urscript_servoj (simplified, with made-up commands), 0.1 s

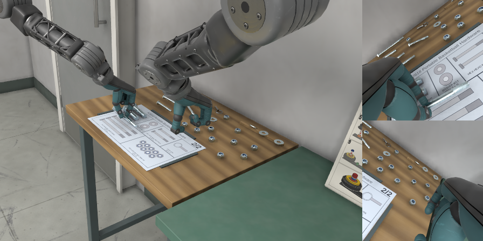R joints 11 74 -88 137 -27 -64 100, 213 -236 128, 0 0 -100, 100 3 0, 22, tips 16 21 106, 17 73 108, 6 43 74, -10 40 66. L joints -14 36 -66 114 -37 -68 84, 204 90 39, -1 0 -100, -100 -3 1, 0, tips 15 -37 124, 16 -57 125, 7 -44 63, -10 -42 56. Torso joints 531. Base. Camera -296 -847 568, 55 70 -46, 80 -59 5
right: servoj([0.1966, 1.2907, -1.5380, 2.3825, -0.4625, -1.1166, 1.7493])
right: rq_move(196)
right: set_thumb([0.016, 0.021, 0.106])
right: set_index([0.017, 0.073, 0.108])
right: set_middle([0.006, 0.043, 0.074])
right: set_ring([-0.010, 0.040, 0.066])
left: servoj([-0.2382, 0.6235, -1.1458, 1.9872, -0.6393, -1.1881, 1.4639])
left: rq_move(255)
left: set_thumb([0.015, -0.037, 0.124])
left: set_index([0.016, -0.057, 0.125])
left: set_middle([0.007, -0.044, 0.063])
left: set_ring([-0.010, -0.042, 0.056])
set_torso([0.531])
set_base([0.000, 0.000, 0.0000])

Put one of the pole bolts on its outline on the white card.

right: rq_move(194)
right: set_index([0.016, 0.073, 0.108])
right: set_middle([0.006, 0.043, 0.075])
left: servoj([-0.2387, 0.6162, -1.1419, 1.9692, -0.6430, -1.1811, 1.4746])
left: set_thumb([0.016, -0.047, 0.121])
left: set_index([0.018, -0.046, 0.122])
set_base([0.000, 0.000, -0.0004])
